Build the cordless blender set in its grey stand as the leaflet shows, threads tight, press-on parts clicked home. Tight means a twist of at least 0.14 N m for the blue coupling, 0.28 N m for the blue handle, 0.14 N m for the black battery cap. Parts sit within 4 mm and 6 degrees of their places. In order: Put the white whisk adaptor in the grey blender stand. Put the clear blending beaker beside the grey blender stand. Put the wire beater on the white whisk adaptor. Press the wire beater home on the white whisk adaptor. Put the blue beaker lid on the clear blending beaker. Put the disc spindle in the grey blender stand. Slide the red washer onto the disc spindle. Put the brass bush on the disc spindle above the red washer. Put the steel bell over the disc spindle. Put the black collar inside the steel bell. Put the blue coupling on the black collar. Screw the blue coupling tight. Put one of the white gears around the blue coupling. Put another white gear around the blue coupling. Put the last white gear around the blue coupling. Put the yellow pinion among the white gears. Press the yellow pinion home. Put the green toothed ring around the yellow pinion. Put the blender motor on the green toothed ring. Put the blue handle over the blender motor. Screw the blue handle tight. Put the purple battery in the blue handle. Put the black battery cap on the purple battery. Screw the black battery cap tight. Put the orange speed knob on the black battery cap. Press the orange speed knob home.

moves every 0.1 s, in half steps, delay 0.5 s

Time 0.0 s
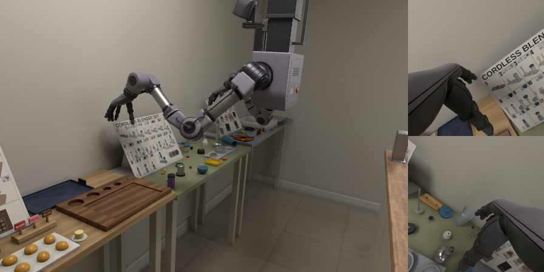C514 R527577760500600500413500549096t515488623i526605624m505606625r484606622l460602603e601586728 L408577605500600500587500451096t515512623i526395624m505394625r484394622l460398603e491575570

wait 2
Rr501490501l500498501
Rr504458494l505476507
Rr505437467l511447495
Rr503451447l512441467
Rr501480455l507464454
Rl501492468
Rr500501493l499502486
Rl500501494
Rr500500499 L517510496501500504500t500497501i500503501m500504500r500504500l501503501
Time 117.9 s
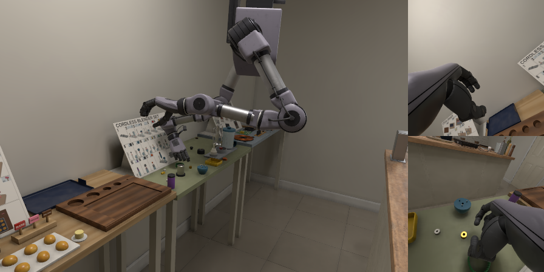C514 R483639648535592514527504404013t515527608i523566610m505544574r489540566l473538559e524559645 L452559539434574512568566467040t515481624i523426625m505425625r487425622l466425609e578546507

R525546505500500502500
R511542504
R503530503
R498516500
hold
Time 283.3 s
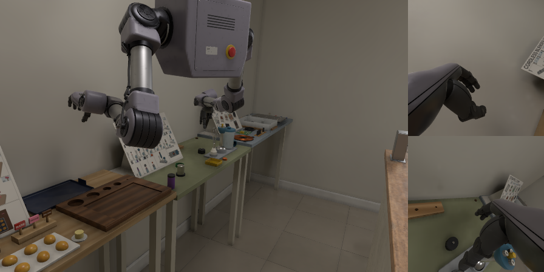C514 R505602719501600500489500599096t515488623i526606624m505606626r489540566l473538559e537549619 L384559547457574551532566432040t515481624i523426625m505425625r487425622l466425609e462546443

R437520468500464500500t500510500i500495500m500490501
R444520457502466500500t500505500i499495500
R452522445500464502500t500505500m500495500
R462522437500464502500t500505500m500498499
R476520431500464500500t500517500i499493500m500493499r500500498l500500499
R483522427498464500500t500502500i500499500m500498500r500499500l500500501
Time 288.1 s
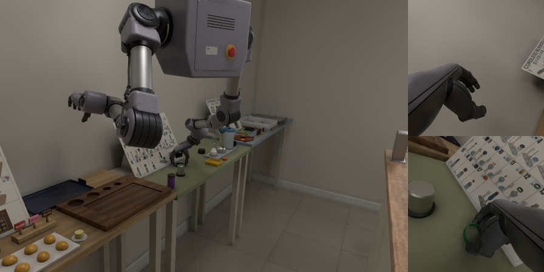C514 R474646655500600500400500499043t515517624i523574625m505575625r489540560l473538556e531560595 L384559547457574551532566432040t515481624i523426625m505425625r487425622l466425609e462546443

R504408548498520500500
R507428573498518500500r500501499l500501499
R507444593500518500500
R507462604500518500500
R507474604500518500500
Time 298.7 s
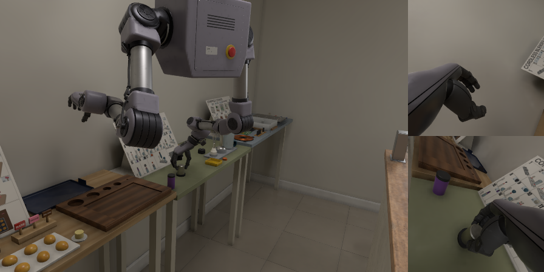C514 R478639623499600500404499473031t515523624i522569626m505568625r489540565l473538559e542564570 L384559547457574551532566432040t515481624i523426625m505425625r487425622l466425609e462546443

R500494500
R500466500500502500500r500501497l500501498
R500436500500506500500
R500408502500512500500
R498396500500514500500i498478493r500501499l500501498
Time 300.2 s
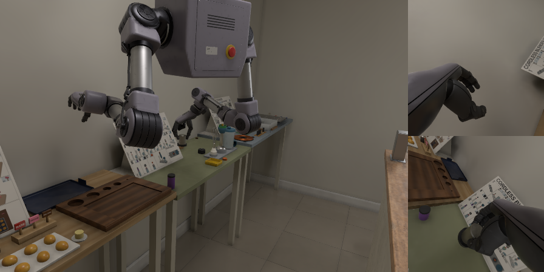C514 R478596625499600501400499493029t515525624i522569625m505568625r488543556l472540551e549563565 L383559547457574551532566432040t515481624i523426625m505425625r487425622l466425609e462546443

R555498596500516502500
R555498596502516502500
R553498595502516500500
R552500593500514500500
R553498595502514500500
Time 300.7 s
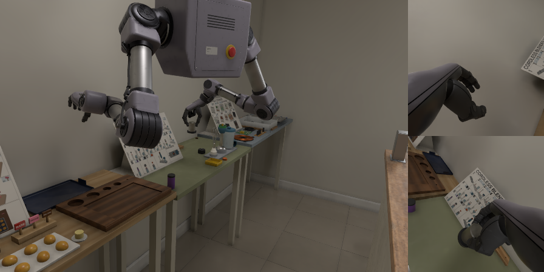C514 R490585646500600500400500507029t515525624i522569625m505568625r488543555l472540551e574550592 L384559547457574551532566432040t515481624i523426625m505425625r487425622l466425609e462546443

R555498596502516500500
R555498596500516500500
R552498593500516498500
R552498593502516498500
R552498591502516498500
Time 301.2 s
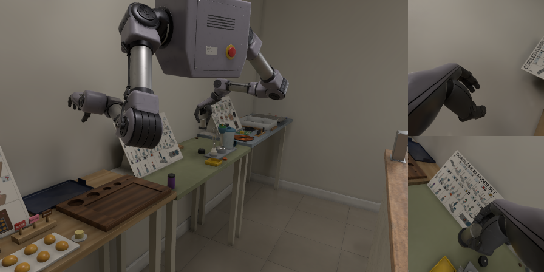C514 R505585671500600500402500521029t515525624i522569625m505568625r488543555l472540551e587530612 L384559547457574551532566432040t515481624i523426625m505425625r487425622l466425609e462546443

R555498596500516500500
R551498595500514500500
R550498590502514498500t505540483m500480492
R548502584502514498500
R536508563500510498500
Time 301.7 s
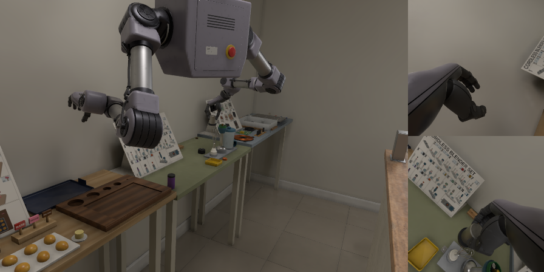C514 R519585696500600500406500535029t515525624i522569625m505568625r488543555l472540551e585524620 L384559547457574551532566432040t515481624i523426625m505425625r487425622l466425609e462546443

R523514544500506498500
R512512521
hold
hold
hold
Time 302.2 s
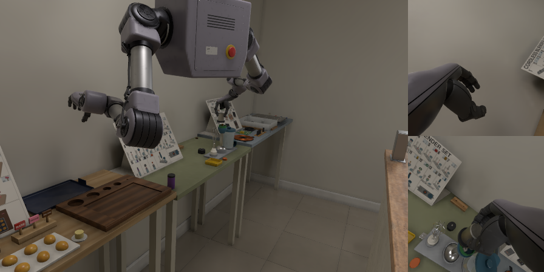C514 R533585720499600500412499547029t515525624i522569625m505568625r488543555l472540551e571526631 L384559547457574551532566432040t515481624i523426625m505425625r487425622l466425609e462546443

R498498502
R500500502
R500504502
R500506502
R500508500
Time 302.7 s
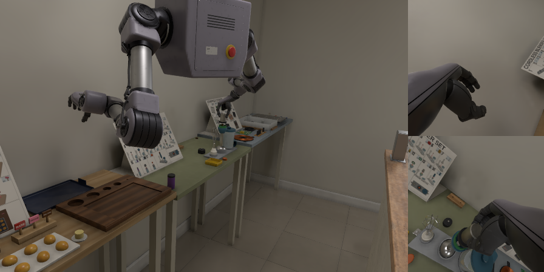C514 R535587724500600500413500548029t515525624i522569625m505568625r488543555l472540551e563525635 L384559547457574551532566432040t515481624i523426625m505425625r487425622l466425609e462546443

R500506500
R502504500
R500502502
R500502500
R500502500
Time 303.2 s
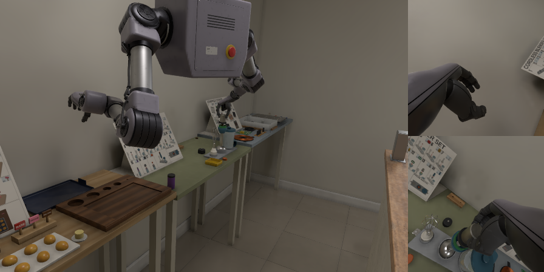C514 R535588724500600500412500548029t515525624i522569625m505568625r488543555l472540551e562525635 L384559547457574551532566432040t515481624i523426625m505425625r487425622l466425609e462546443

R502502500
R500504502
R500504502
R500504500
R500504500
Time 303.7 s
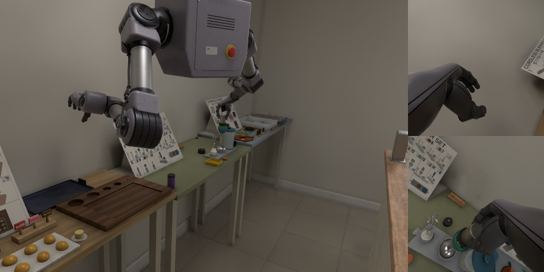C514 R535590724500600500412500548029t515525624i522569625m505568625r488543555l472540551e561526635 L384559547457574551532566432040t515481624i523426625m505425625r487425622l466425609e462546443

Rt504540483i498477492
hold
hold
hold
hold
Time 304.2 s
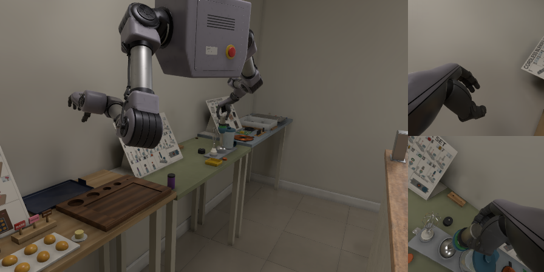C514 R535591724500600500412500548029t515525624i522569625m505568625r488543555l472540551e560526636 L384559547457574551532566432040t515481624i523426625m505425625r487425622l466425609e462546443

Rt502521494i499488497m500489496
Rt501500500i500499500m500499500
Rt500499500i500501500m500501500
Ri500501500
Ri500501500m500501500
Rt500500499i500501500m500501500
Rt500496500i500505500m500505500
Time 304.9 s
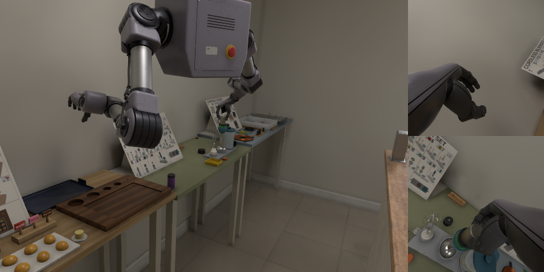C514 R535591724500600500412500548030t514524624i522569625m505569625r488543555l472540551e560526636 L384559547457574551532566432040t515481624i523426625m505425625r487425622l466425609e462546443

Rt501492500i501508500m500508500r500498505l500499504
Rt501495500i500505500m500505500r500497506l501498505
Rt501498500i500501500m500501500r500498508l501498506
R500494500t500501500i500498499l500499504
R500478500r500500504l500500503
R500466500t500497500i500503500m500503500
R502462500t500493500i501508500m500507499
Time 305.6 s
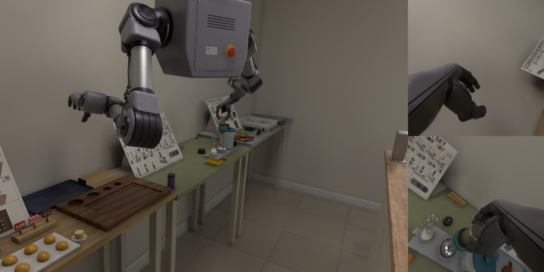C514 R535591724500600500412500548042t514519624i523576626m505575626r488542557l472540552e560526636 L384559547457574551532566432040t515481624i523426625m505425625r487425622l466425609e462546443

R500470500t500492500i501509500m500508499
R500484500
hold
hold
hold
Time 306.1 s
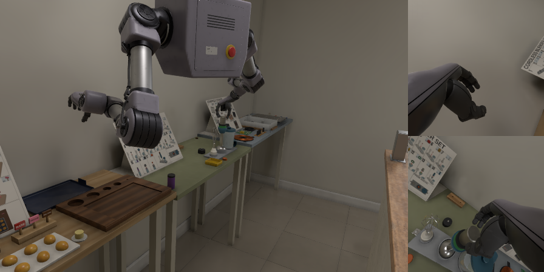C514 R535587724500600500413500548046t515516624i523577625m505577626r489540566l473538559e563525635 L384559547457574551532566432040t515481624i523426625m505425625r487425622l466425609e462546443

B500498500
B502493500
B504486499
B505478499
B507470499
B508463499
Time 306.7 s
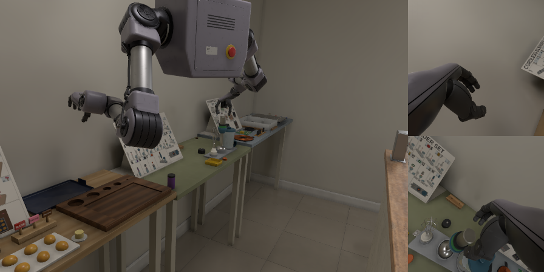C514 R535583724500600500412500548062t515509624i524585625m505585625r489540566l473538559e565524635 L384559547457574551532566432040t515481624i523426625m505425625r487425622l466425609e462546443

B510455498
B511451498
B513445498
B514440498
B515436497
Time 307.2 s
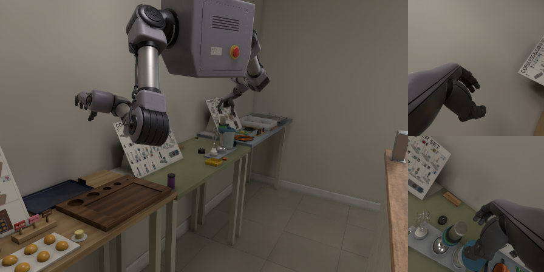C514 R541583731500600500413500549062t515509624i524586625m505585625r489540566l473538559e570524642 L389559554457574551532566431040t515481624i523426625m505425625r487425622l466425609e467546450

B515434497
B516430497
B516430497
B517429497
B517428498
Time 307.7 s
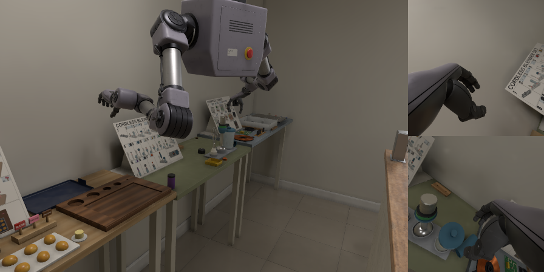C514 R558583754500600500413500549062t515509624i524586625m505585625r489540566l473538559e588524664 L405559578457574552531566431040t515481624i523426625m505425625r487425622l466425609e482546474

B516430498
B515432497
B515435497
B514440498
B514443498
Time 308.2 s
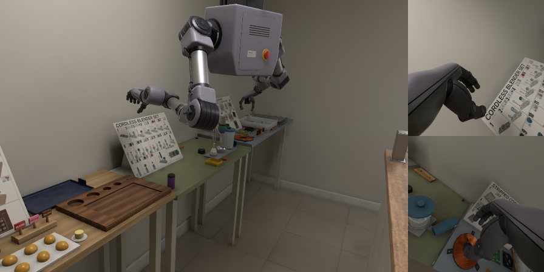C514 R583583784500600500413500550062t515509624i524586625m505585625r489540566l473538559e611524694 L427559610458574552530566431040t515481624i523426625m505425625r487425622l466425609e504546505

B512449498
B511454498
B509461498
B507467499
B505475499
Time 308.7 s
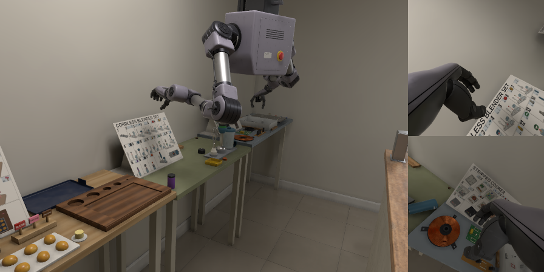C514 R606583813500600500414500551062t515509624i524586625m505585625r489540566l473538559e633524723 L450559641458574552530566431040t515481624i523426625m505425625r487425622l466425609e525546534

B504483499
B503491499
hold
hold
hold
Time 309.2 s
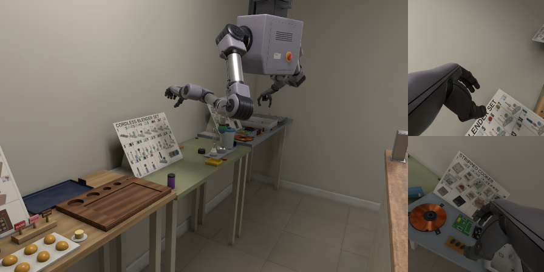C514 R623583833500600500414500551062t515509624i524586625m505585625r489540566l473538559e650524743 L465559662459574553529566431040t515481624i523426625m505425625r487425622l466425609e540546556

hold
hold
R477512481500490500500
R453526461500480500500
R436538447500472500500
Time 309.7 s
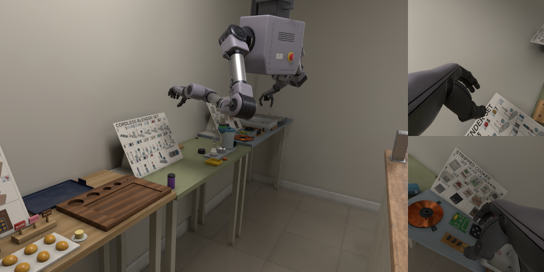C514 R625583836500600500414500552062t515509624i524586625m505585625r489540566l473538559e651524745 L467559665459574553529566430040t515481624i523426625m505425625r487425622l466425609e541546558

R428540444502468498500
R425540441502468498500
R422542436502466500500
R425544439500466500500
R425542439500466500500
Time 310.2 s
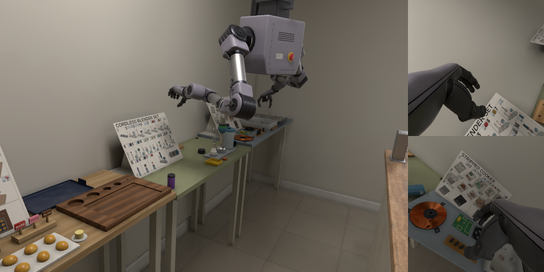C514 R620586832500600500411500546062t515509624i524586625m505585625r489540566l473538559e652527743 L467559665459574553529566430040t515481624i523426625m505425625r487425622l466425609e541546558

R423540439502466500500
R423542439502468500500
R423544439500468500500
R423542439500466500500
R425540441500466500500
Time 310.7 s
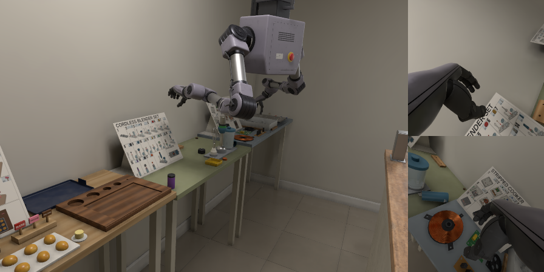C514 R599598814501600502401500514062t515509624i524586625m505585625r489540566l473538559e644539736 L467559665459574553529566430040t515481624i523426625m505425625r487425622l466425609e541546558

R425542441502466500500
R425542439502468500500
R427542439500468500500
R430540444500468500500
R436542447502472500500
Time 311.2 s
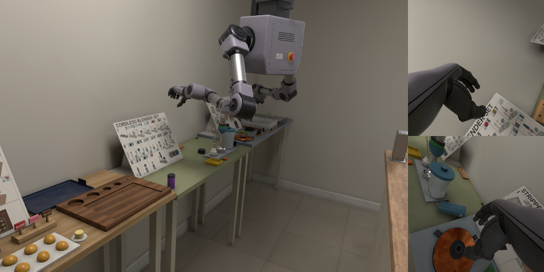C514 R580608800500600504401500486062t515509624i524586625m505585625r489540566l473538559e632547730 L467559665459574553529566430040t515481624i523426625m505425625r487425622l466425609e541546558

R457540460502480500500
R475538474500488500500
R490522490
hold
hold
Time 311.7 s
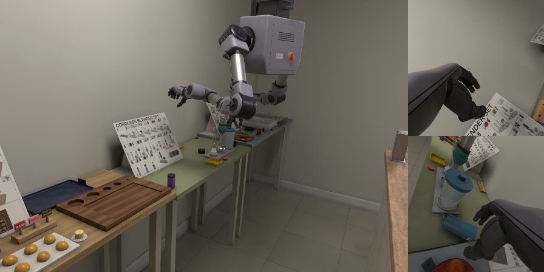C514 R558621782498600504411500454062t515509624i524586625m505585625r489540566l473538559e610553723 L467559665459574553529566430040t515481624i523426625m505425625r487425622l466425609e541546558

hold
hold
hold
R504522493
R507544485
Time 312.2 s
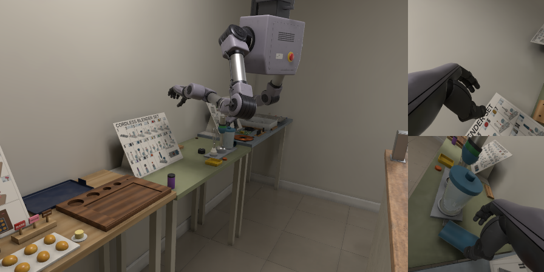C514 R553627777497600505415500447062t515509624i524586625m505585625r489540566l473538559e605553722 L467559665459574553529566430040t515481624i523426625m505425625r487425622l466425609e541546558

R508558483
R504556493t500503500i500497500m500499500
R500546498t500507500i499494500m500495500
R498532500
R500518500t500505500i499495500m500495500
Rt500504500i500495500m500496500
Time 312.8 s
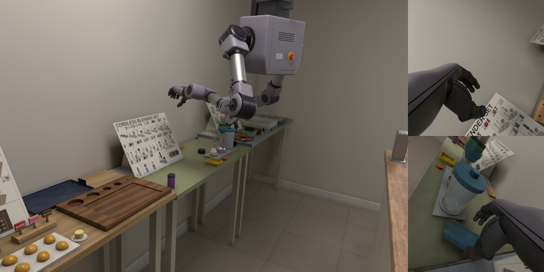C514 R554632776497600504415500448062t515509624i524586625m505585625r489540566l473538559e605553722 L467559665459574553529566430040t515481624i523426625m505425625r487425622l466425609e541546558

Rt500498500i500495500m500496500
Rt501507499i500497500
Rt502525495i499491499m500491498r500500498l500500498
R500500500t504540489i499484497m500484496r500500497
Rt504541486i498480495m500481494r500500497l500500497
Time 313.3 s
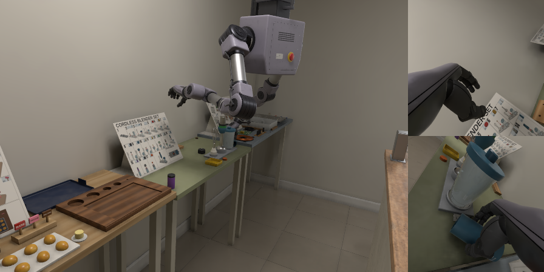C514 R555642775497600504415500448050t515515624i523579625m505580625r489540566l473538559e599549726 L467559665459574553529566430040t515481624i523426625m505425625r487425622l466425609e541546558

Rt504541485i498477494m500478493r500500497
Rr500500497l500500498
Rr500500497l500500498
Rt505541485r500501497l500500498
hold
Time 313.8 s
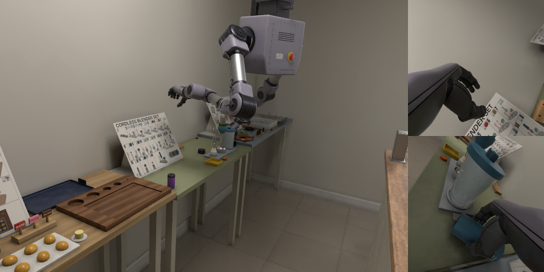C514 R555642775497600505415500448045t515518624i523577625m505578625r489540564l473538558e599549727 L467559665459574553529566430040t515481624i523426625m505425625r487425622l466425609e541546558

R500494500r500501498l500501498
R500466502
R500432502i498477495r500501498l500501498
R500406500
R500390498
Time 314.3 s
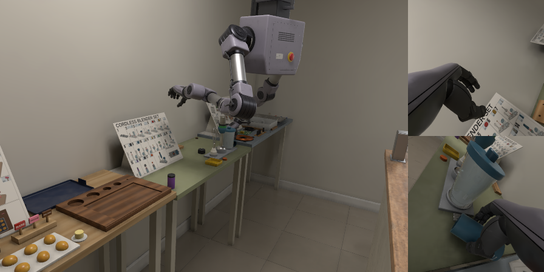C514 R555642775497600505415500448044t514518624i523577625m505578625r489540559l473538554e599549727 L467559665459574553529566430040t515481624i523426625m505425625r487425622l466425609e541546558

R500384500r500501499l500501499
R500386500
R500384502
R502388500
R500386500
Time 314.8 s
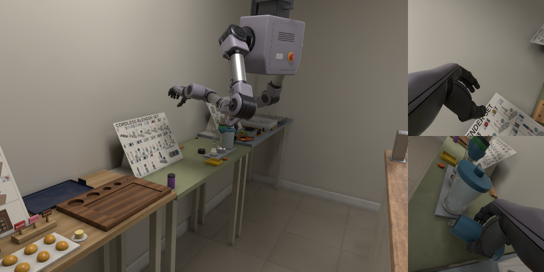C514 R555630775497600505415500448045t514518624i523577625m505578625r488542556l473539552e606554720 L467559665459574553529566430040t515481624i523426625m505425625r487425622l466425609e541546558

R498384500496502501500
R492396490489506502500
R488414479483508503500
R483434466473512502500
R481454457467516503500
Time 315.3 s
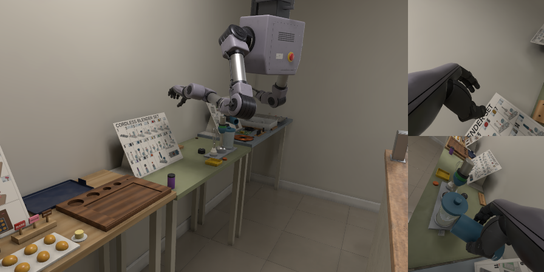C514 R555600775497600505415500448044t514518624i523577625m505578625r488543555l472540551e615556719 L467559665459574553529566430040t515481624i523426625m505425625r487425622l466425609e541546558

R479464453463518502500
R481466453463518502500
R481466455463516502500
R482472457465516501500
R482484457463516500500
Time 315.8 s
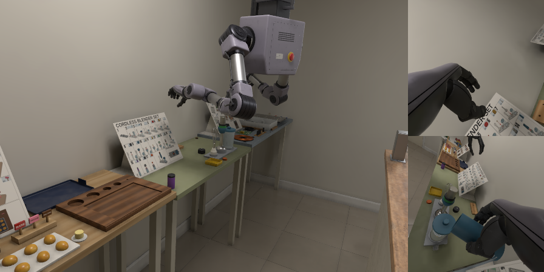C514 R552575770496600494412494453045t514518624i523577625m505578625r488543555l472540551e618552725 L467559665459574553529566430040t515481624i523426625m505425625r487425622l466425609e541546558

R482494457461514500500
R484500460464514498500
R484502460464514498500
R486504462464514496500
R487504465462512496500t506541485i498477494
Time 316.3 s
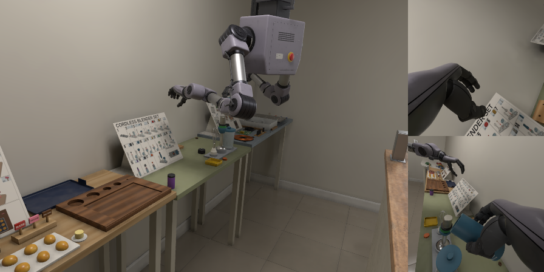C514 R547566757491593463406480472044t514518624i523577625m505578625r488543555l472540551e621553724 L467559665459574553529566430040t515481624i523426625m505425625r487425622l466425609e541546558

R487504465462512496500
R489504467464510496500
R488506469462510496500
R489508473462510496500
R491512474462510494500
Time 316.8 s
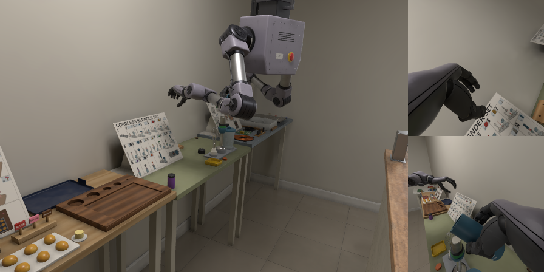C514 R543565745486576436403476492044t514518624i523577625m505578625r488543555l472540551e623555720 L467559665459574553529566430040t515481624i523426625m505425625r487425622l466425609e541546558

R491518474462508494500
R491518476462508494500
R492516478462508494500
R494510480462506494500
R494508482462506494500
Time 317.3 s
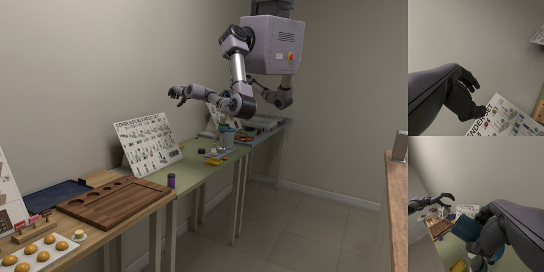C514 R539565735482550415402480510044t515518624i523577625m505578625r488543555l472540551e624558714 L467559665459574553529566430040t515481624i523426625m505425625r487425622l466425609e541546558

R493512484465504493500
R495514487469504493500
R497510493480502496500
hold
R500500502500500500500
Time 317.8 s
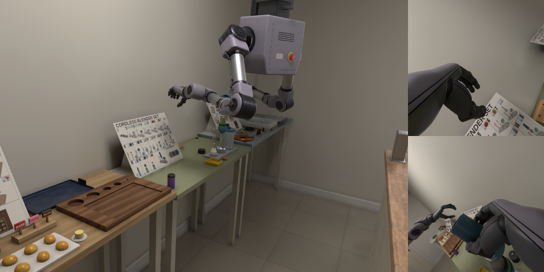C514 R537568728477519404403492521044t515518624i523577625m505578625r488543555l472540551e624560708 L467559665459574553529566430040t515481624i523426625m505425625r487425622l466425609e541546558

hold
R500500500
R500502500
R498506500
R498506500
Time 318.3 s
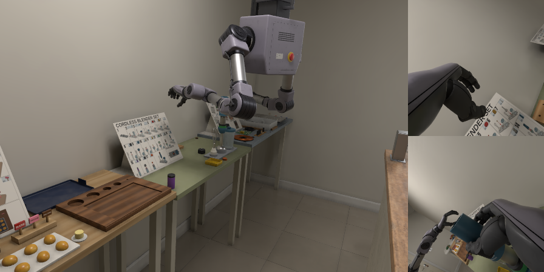C514 R536569726475498403403501525044t515518624i523577625m505578625r488543555l472540551e623561705 L467559665459574553529566430040t515481624i523426625m505425625r487425622l466425609e541546558

R498510500
R500528500
R500544500
R500550500
R498542500
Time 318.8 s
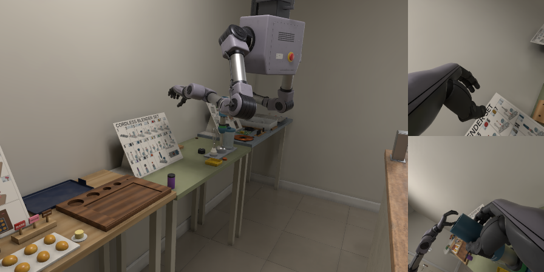C514 R535570726475498403403501525044t515518624i523577625m505578625r488543555l472540551e623561705 L467559665459574553529566430040t515481624i523426625m505425625r487425622l466425609e541546558

R500524500
hold
hold
hold
hold
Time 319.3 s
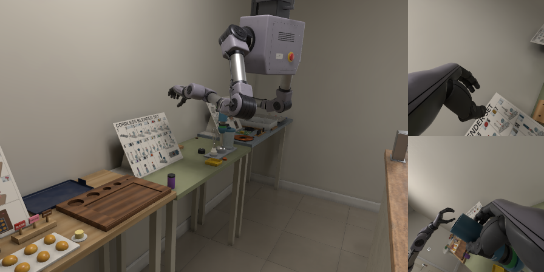C514 R535580726475498403403501525044t515518624i523577625m505578625r488543555l472540551e619561705 L467559665459574553529566430040t515481624i523426625m505425625r487425622l466425609e541546558

R500504498
R500506498
R500508498
R500508500
R500506500
R500504500
